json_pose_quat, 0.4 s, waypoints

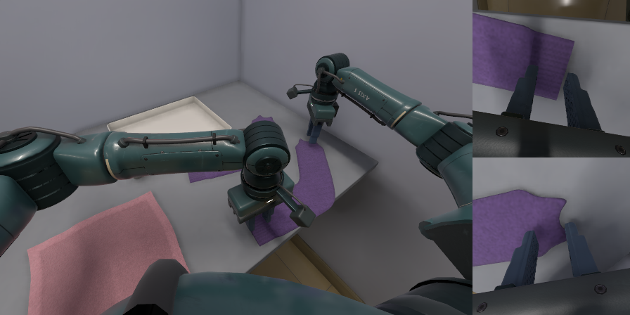R 526 -404 852, -4 1 -100, 93 -37 -4, 30. L 302 -134 860, 0 -4 -100, -17 98 -4, 30. Base. Head -17 45. Camera 107 -24 1264, 68 -21 -70, -30 -96 0
{"right": {"position": [0.526, -0.404, 0.852], "rotation": [0.016, -0.828, -0.560, 0.016], "gripper": 0.030}, "left": {"position": [0.302, -0.134, 0.860], "rotation": [0.000, -0.087, 0.996, -0.021], "gripper": 0.030}, "base": [0.000, 0.000, 0.000], "head": [-0.301, 0.779]}

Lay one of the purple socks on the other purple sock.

{"right": {"position": [0.528, -0.398, 0.831], "rotation": [0.015, -0.828, -0.561, 0.016]}, "left": {"position": [0.305, -0.127, 0.840]}, "head": [-0.302, 0.778]}
